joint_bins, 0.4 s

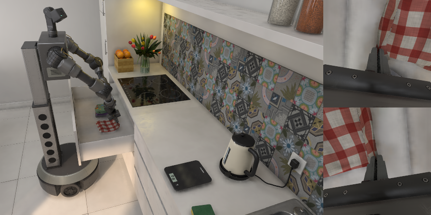R joints 52 7 -124 62 -14 -24 45, 476 -53 87, 32 26 -91, 94 3 34, 3. L joints 52 11 -122 67 -20 -32 49, 471 99 88, 34 -13 -93, -94 -4 -34, 3. Torso joints 833. Base. Camera 202 -1917 1323, 31 81 -50, 94 -32 6

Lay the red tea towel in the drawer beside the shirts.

127 131 131 134 120 132 132 0 126 127 134 129 112 131 135 0 128 128 128 128
